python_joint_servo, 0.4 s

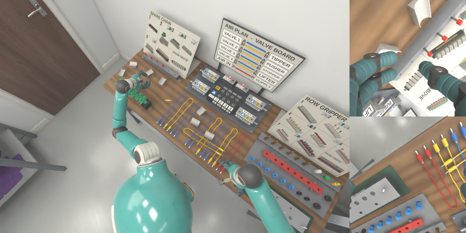R joints 126 39 -55 103 112 -108 8, 372 11 1088, 0 0 -100, 0 100 0, 126, tips 0 -75 146, 12 74 147, -12 74 147. L joints -12 40 92 115 -117 93 29, 171 734 979, 57 47 -68, 12 76 63, 25, tips 0 22 146, 12 -20 146, -12 -21 147. Torso joints 406. Base. Camera 171 66 1905, 8 36 -93, 93 -35 -6
right.servo_j([2.202, 0.684, -0.969, 1.796, 1.958, -1.890, 0.144])
right.gripper.move(0.126)
right.move_thumb(0.000, -0.075, 0.146)
right.move_index(0.012, 0.074, 0.147)
right.move_middle(-0.012, 0.074, 0.147)
left.servo_j([-0.209, 0.699, 1.598, 2.006, -2.050, 1.619, 0.513])
left.gripper.move(0.025)
left.move_thumb(0.000, 0.022, 0.146)
left.move_index(0.012, -0.020, 0.146)
left.move_middle(-0.012, -0.021, 0.147)
torso.move(0.406)
base.move(0.000, 0.000, 0.000)

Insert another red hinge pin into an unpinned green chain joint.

right.servo_j([2.205, 0.684, -0.967, 1.794, 1.959, -1.892, 0.144])
left.servo_j([-0.170, 0.993, 1.431, 1.732, -2.160, 1.727, 1.174])
left.move_thumb(0.000, 0.022, 0.145)
left.move_index(0.012, -0.021, 0.146)
left.move_middle(-0.012, -0.020, 0.146)
torso.move(0.405)
